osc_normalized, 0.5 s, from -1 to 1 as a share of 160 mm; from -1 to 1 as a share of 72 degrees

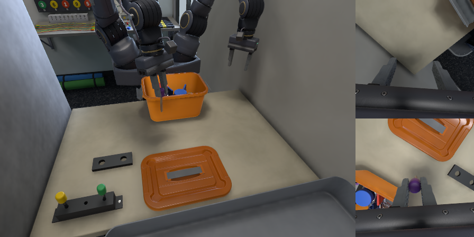R 508 -89 231, 18 10 -98, 49 -87 0, 20. L 360 302 207, 0 0 -100, -81 -59 0, 65. Base. Camera 1025 -209 557, -72 25 -64, 32 95 1

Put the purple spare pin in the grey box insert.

[-0.496, 0.694, 0.126, 0.002, 0.002, 0.198, 1.00, 0.000, 0.000, 0.000, 0.000, 0.000, 0.000, -0.18, 0.000, 0.000, 0.000]
